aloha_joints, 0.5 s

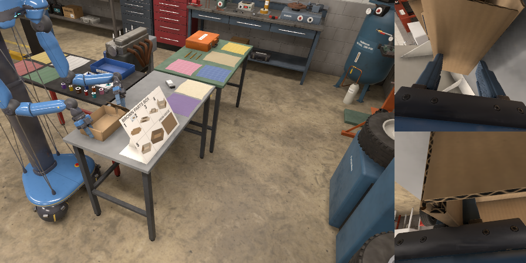R joints -35 6 91 -18 -71 35, 520 11 26, 53 0 -85, -3 100 -1, 14. L joints 38 4 88 59 -87 -19, 511 313 75, 58 -63 -51, -2 62 -78, 59. Torso joints 755. Base. Camera 1580 -881 1093, -29 72 -62, 91 42 6
[0.665, 0.078, 1.544, 1.025, -1.525, -0.329, 0.62, -0.607, 0.103, 1.591, -0.320, -1.237, 0.609, 0.15, 0.755, 0.000, 0.000, 0.000]

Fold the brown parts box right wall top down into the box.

[0.700, 0.133, 1.391, 1.129, -1.571, -0.367, 0.59, -0.639, 0.118, 1.538, -0.380, -1.219, 0.657, 0.09, 0.755, 0.000, 0.000, -0.001]
